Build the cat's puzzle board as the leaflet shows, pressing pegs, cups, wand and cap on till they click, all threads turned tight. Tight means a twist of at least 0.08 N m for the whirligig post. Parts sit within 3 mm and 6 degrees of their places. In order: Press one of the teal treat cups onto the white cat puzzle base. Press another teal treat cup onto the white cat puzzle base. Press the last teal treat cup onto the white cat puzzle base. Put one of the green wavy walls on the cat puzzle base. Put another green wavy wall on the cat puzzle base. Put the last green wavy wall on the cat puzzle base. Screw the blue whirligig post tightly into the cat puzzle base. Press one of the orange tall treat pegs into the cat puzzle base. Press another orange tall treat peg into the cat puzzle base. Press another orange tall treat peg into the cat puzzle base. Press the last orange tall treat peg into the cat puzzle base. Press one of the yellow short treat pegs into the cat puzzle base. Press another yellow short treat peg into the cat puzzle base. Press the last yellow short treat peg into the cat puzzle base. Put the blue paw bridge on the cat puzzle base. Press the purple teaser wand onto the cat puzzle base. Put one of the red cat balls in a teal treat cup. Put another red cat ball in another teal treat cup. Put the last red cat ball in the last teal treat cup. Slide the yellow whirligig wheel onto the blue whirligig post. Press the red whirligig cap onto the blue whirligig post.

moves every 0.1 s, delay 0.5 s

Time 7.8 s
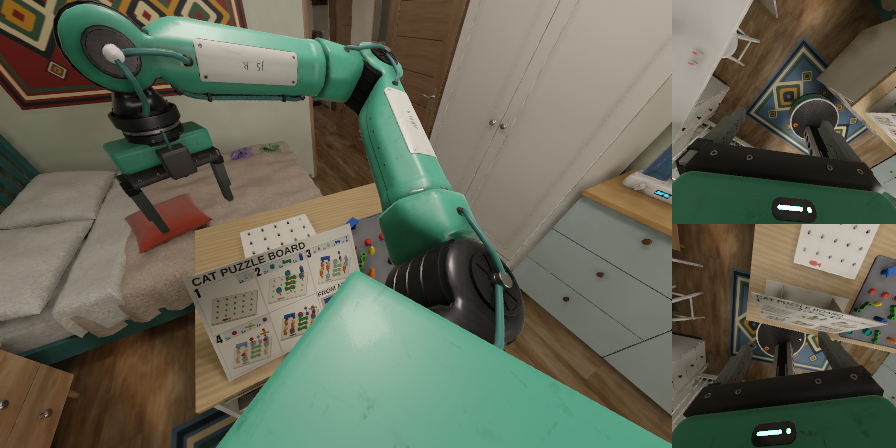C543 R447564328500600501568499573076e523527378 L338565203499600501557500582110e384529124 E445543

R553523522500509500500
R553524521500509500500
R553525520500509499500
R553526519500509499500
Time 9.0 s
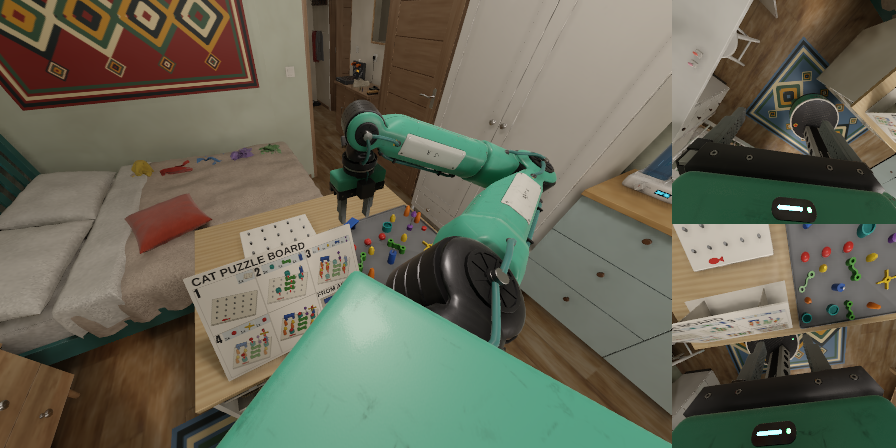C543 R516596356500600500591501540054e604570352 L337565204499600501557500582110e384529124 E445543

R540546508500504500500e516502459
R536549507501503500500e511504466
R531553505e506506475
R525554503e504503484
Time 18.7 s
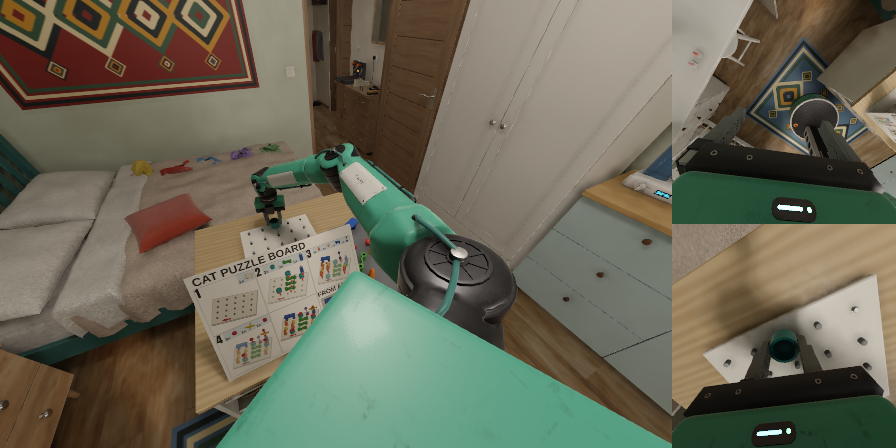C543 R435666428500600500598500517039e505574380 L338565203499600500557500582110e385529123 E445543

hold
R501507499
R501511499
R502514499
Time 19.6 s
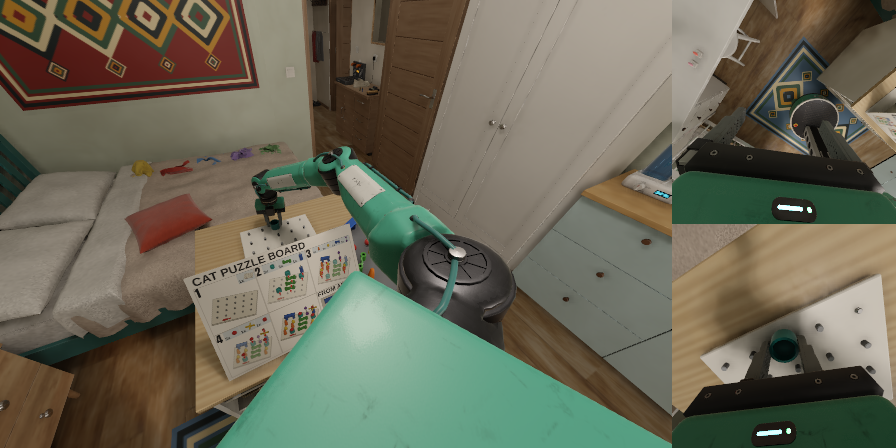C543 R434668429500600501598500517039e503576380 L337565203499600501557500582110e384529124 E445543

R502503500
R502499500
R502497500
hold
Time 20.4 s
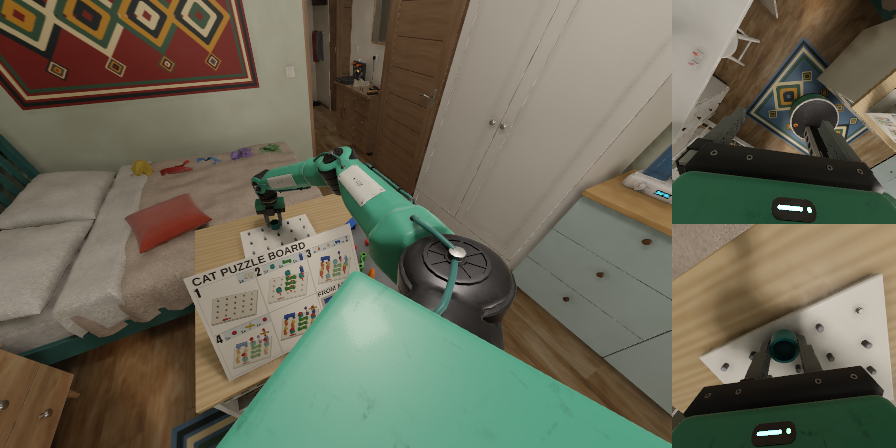C543 R435668428500600500598500517039e505575379 L337565203499600500557500582110e384529124 E445543

hold
R501497499
hold
R501498499
R501491499
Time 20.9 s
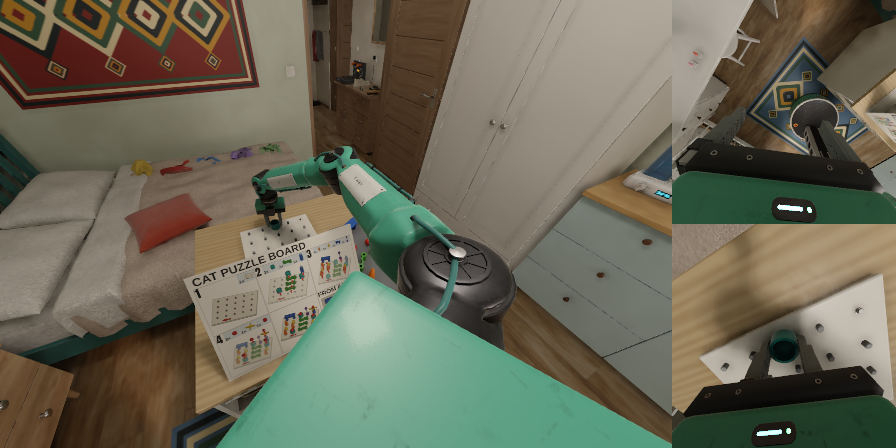C543 R435668428500600500598500517039e505575379 L338565203499600500557500582110e385529123 E445543

R509485499
R523481499500501500500
R539482500500502500500e540481509
R552486500500502501500e550482509
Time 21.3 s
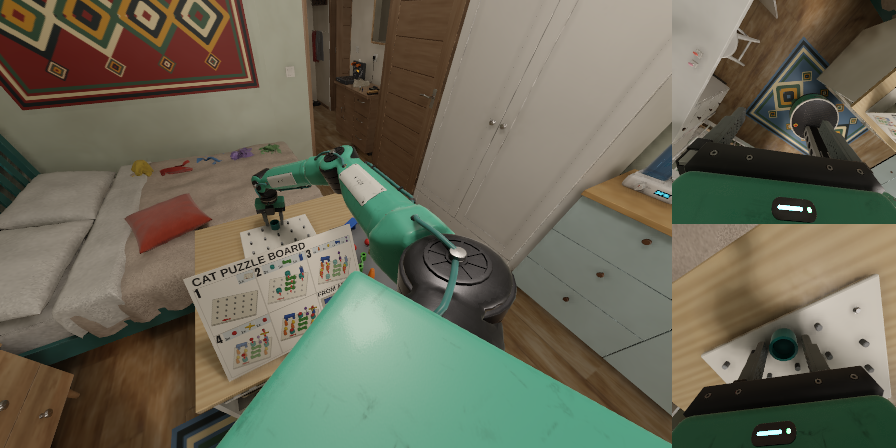C543 R435667428500600500598500517051e505574380 L338565203499600501557500582110e384529124 E445543

R560490499500502500503e557485505
R562493498500503500500e555490502
R562496498499503500500
R562497499499503500500
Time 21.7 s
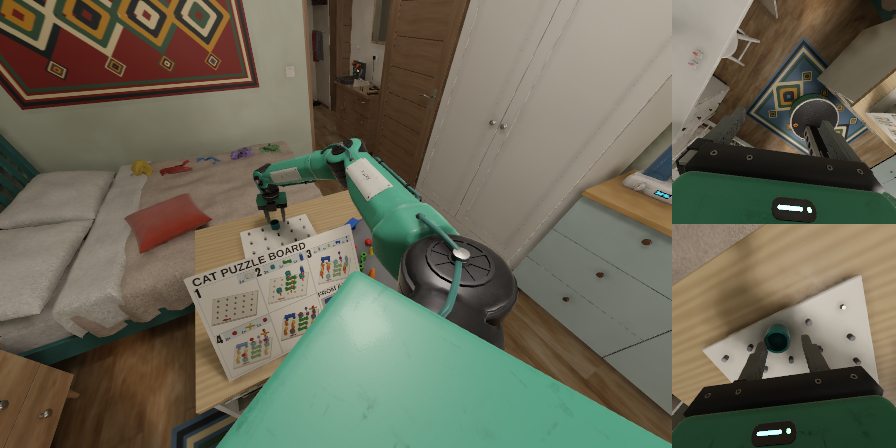C543 R441660428500600500599500516051e517567383 L338565203499600501557500582110e385529123 E445543

R562499499500503500500
R562499499500503500500
R562499499500503499500
R562500499500503499500
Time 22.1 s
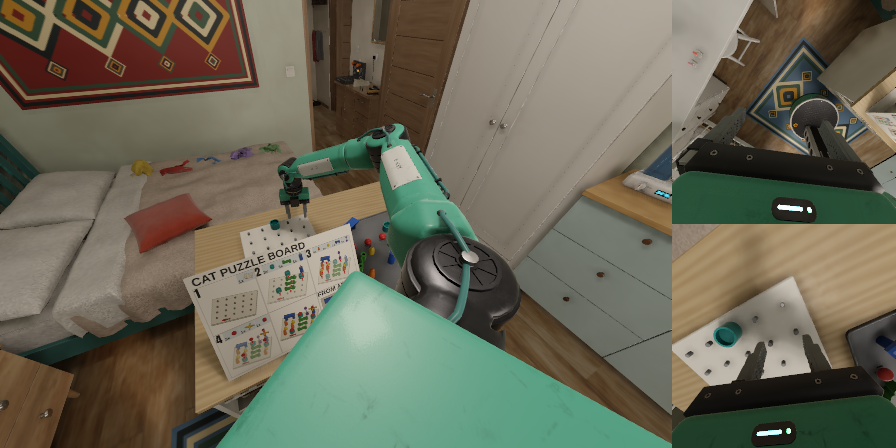C543 R467656428500600501599500513054e543562383 L338565203499600501557500582110e384529123 E445543

R561502498499503500500
R561503498499503500500
R562503499500503500500
R562504499500503500500e535503476
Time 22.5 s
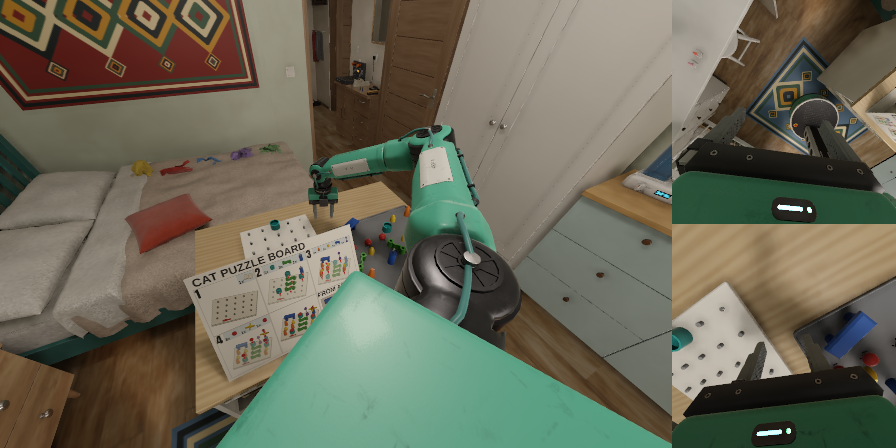C543 R494655427500600501600500508054e567562377 L337565203499600501557500582110e384529124 E445543

R560507499e531505476
R558509499500502499500e527504478
R549511499e520503482
R536513498e512502489
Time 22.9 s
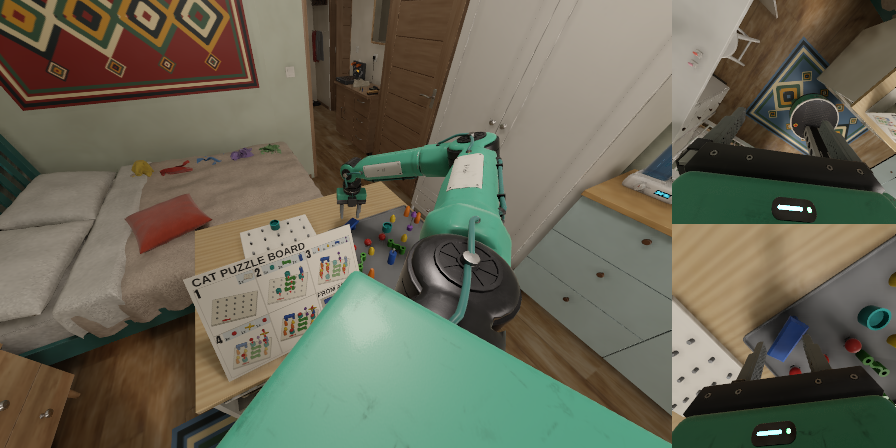C543 R521656427500600500600500504054e586563368 L337565203499600500557500582110e384529124 E445543

R522512499e505500495
R511509499e501498499
R503505499
hold
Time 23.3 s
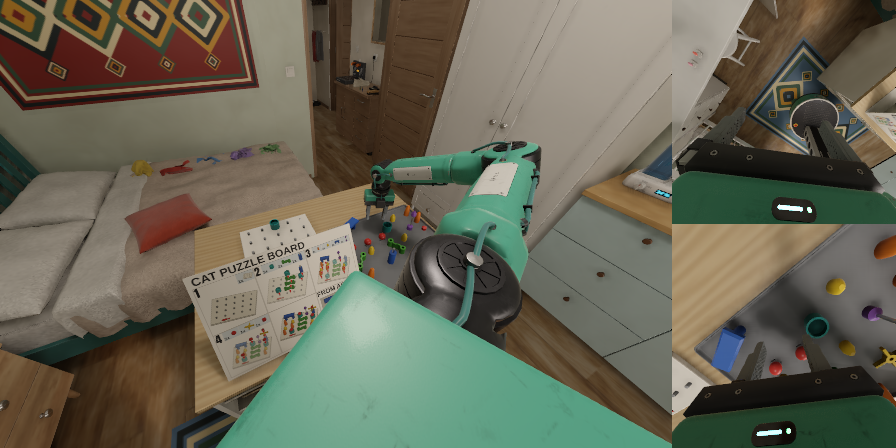C543 R547658426500600500600500500054e598564358 L337565204499600500557500582110e384529124 E445543

R500501499
hold
hold
hold
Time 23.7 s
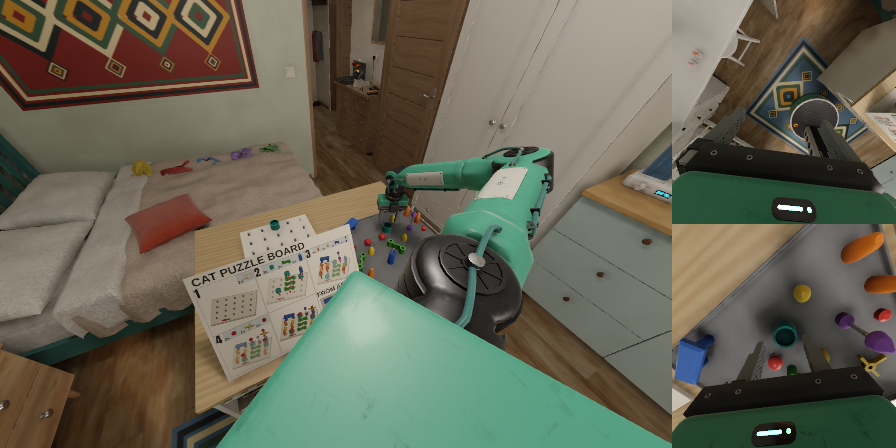C543 R555663426500600500600500500054e599564357 L337565204499600500557500582110e384529124 E445543

hold
R499500499
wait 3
R501506499
R502512500
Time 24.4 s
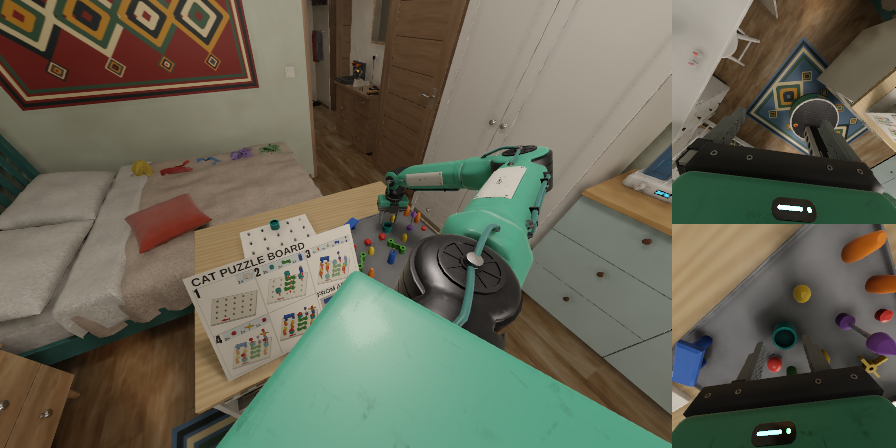C543 R555663426500600500600500500054e599564358 L337565204499600500557500582110e384529124 E445543

R502515500
R500515500
R500512499
R500506499
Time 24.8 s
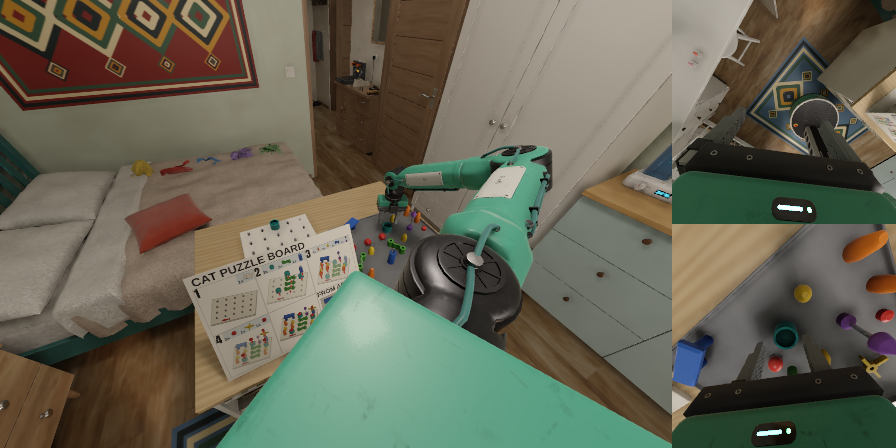C543 R555664426500600500600500500054e598564358 L337565204499600500557500582110e384529124 E445543

R500502499
hold
hold
R500500499501500500460
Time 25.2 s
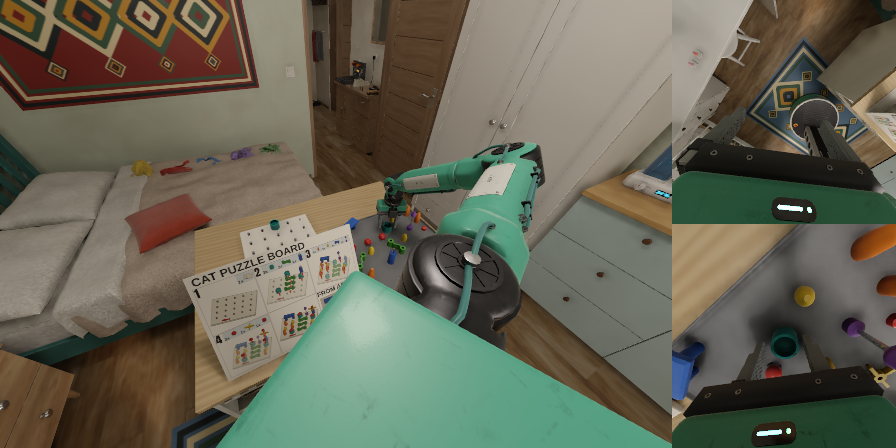C543 R556670426500600500600500500054e595564361 L337565204499600500557500582110e384529124 E445543

R500500499501500500460
R501500499500500500460
R501501499500500500490
R500501499500500500490
R500500499500500501490
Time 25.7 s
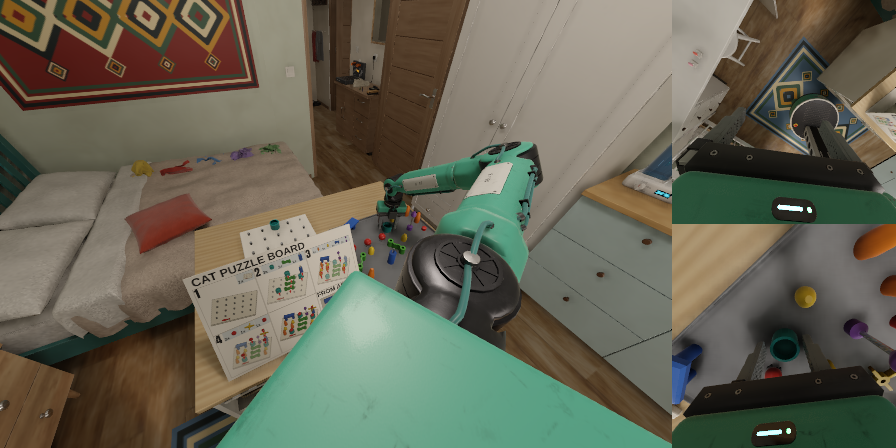C543 R555671426500600500600500500044e595564361 L337565204499600500557500582110e384529124 E445543

hold
hold
hold
hold
R500494499
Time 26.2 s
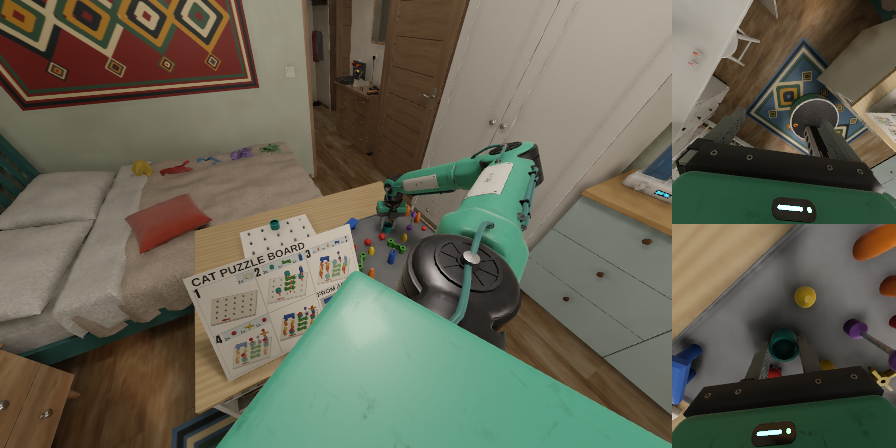C543 R555671427500600500600500500039e595564361 L337565204499600500557500582110e384529124 E445543

R500486499
R500477499
R498470499
R485472498
R470478499500501499500
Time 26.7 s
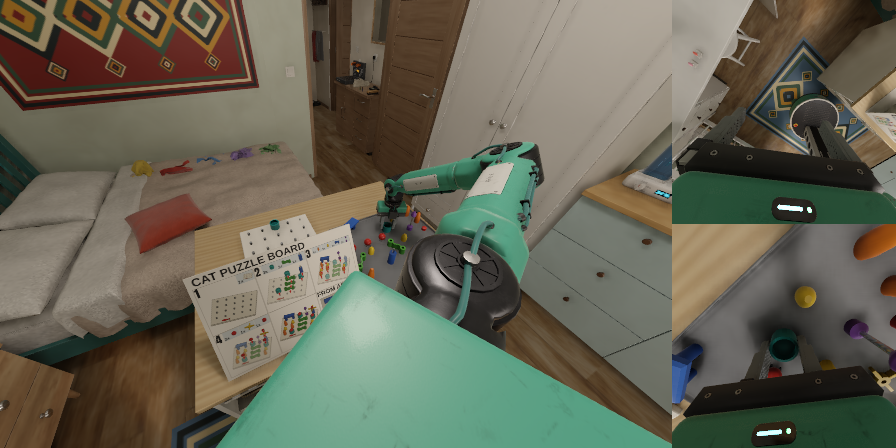C543 R555671426500600500600500500039e596564360 L337565204499600500557500582110e384529124 E445543

R455485500500502499500
R445490499499502500500
R441494499
R441496499500502501500
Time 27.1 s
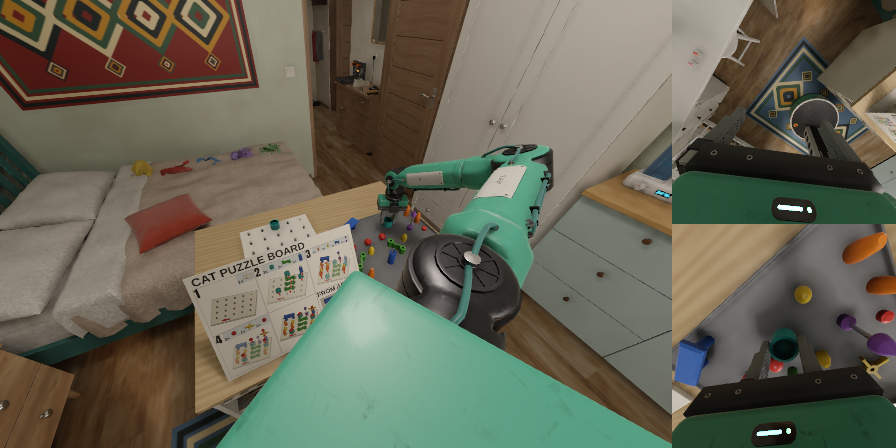C543 R554660427499600500600501500039e600563357 L337565204499600500557500582110e384529124 E445543

R442498499
R442499499500502500500
R441500499500502500500
R441502499
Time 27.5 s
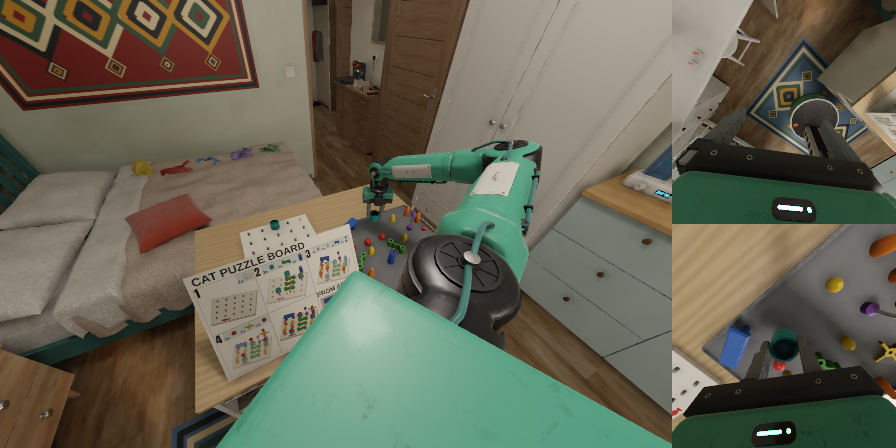C543 R533653427500600500600500498039e589563365 L337565204499600500557500582110e384529124 E445543

R441504499500501501500e451499519
R442506499500502500500
R445508499501502500500
R450512498
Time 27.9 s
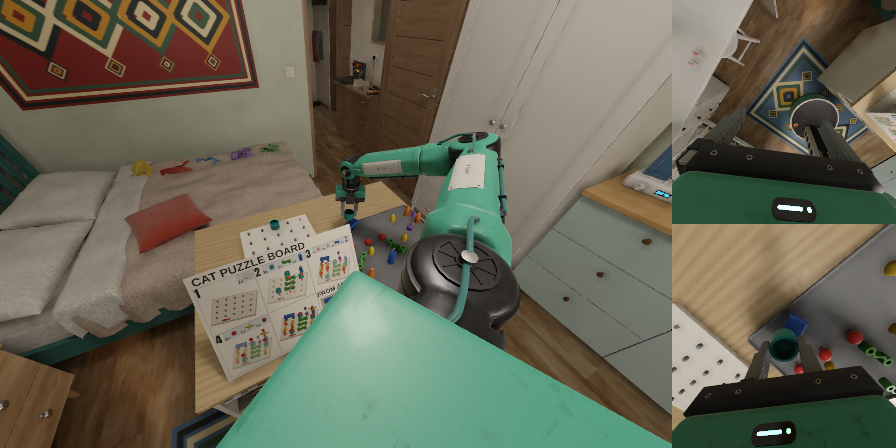C543 R507653427500600500600500495039e572563375 L337565203499600500557500582110e384529124 E445543

R462513499
R476514500
R489511500
R497507499
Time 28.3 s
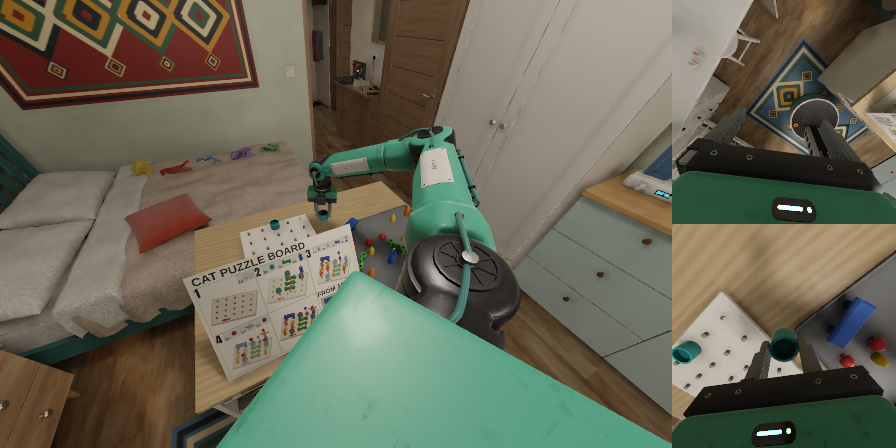C543 R481654427501600500600499492039e550563382 L337565203499600500557500582110e384529124 E445543

R500504499
hold
hold
hold
